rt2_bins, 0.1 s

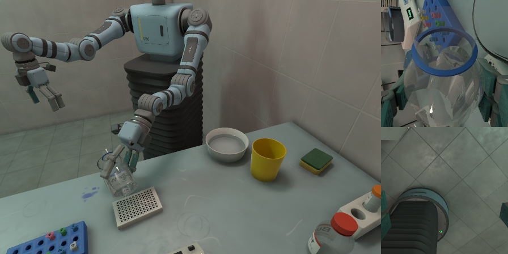R 553 -212 166, 0 0 -100, 0 -100 0, 120. L 694 231 112, 86 -1 -51, -51 -3 -86, 66. Camera 950 590 533, -74 -36 -57, -42 91 -3

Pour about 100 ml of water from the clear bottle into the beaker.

0 128 128 128 128 128 128 0 128 128 130 138 123 128 133
